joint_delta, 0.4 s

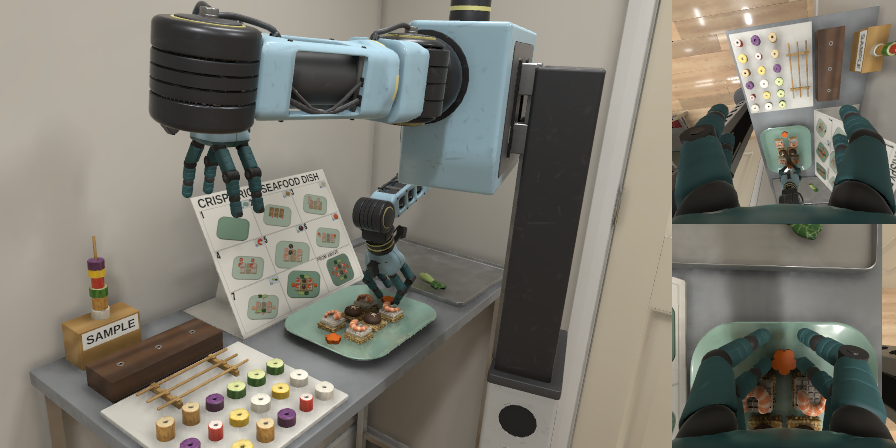R joints 25 43 -86 118 30 -103 -87, 206 -209 44, -10 -42 -90, -97 22 0, 27, tips 19 -22 131, 19 22 131, -19 22 131, -19 -22 131. L joints 93 74 -84 136 -84 95 40, 341 240 345, 0 0 -100, 93 -36 0, 112, tips 19 66 131, 19 -66 131, -19 -66 131, -19 66 131. Torso joints 860. Base. Camera -134 899 560, 38 -87 -30, -91 -41 4

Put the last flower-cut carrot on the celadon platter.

R493496494476488523501510t500495500i500505500m500504499r500496499 B500500500
